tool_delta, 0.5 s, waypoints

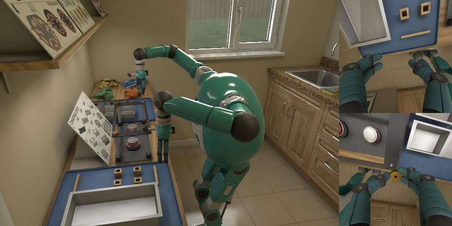R -182 542 1447, 0 100 0, -40 0 92, 16, tips 0 -19 145, 12 13 145, -12 17 146. L -27 576 811, 0 100 -1, 10 1 100, 57, tips 0 38 145, 12 -37 147, -12 -37 147. Base. Camera 775, -1 43 90, 100 1 0

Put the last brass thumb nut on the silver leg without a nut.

R500488525501500481485t500509497i500495498m500490496 L500500500500500500501t500500500i500499500m500500500 B500500500
